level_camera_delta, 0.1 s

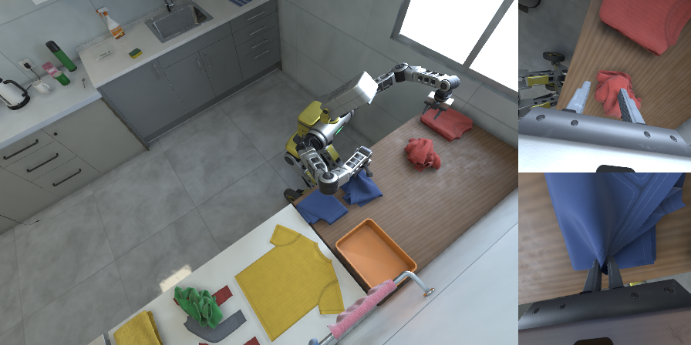R 374 1295 708, 0 100 1, -85 0 -53, 12. L 786 1143 966, 0 100 -1, 74 0 -67, 51. Base. Camera 1345, -12 86 50, 99 14 0

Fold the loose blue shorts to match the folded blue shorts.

R500490499500500500497
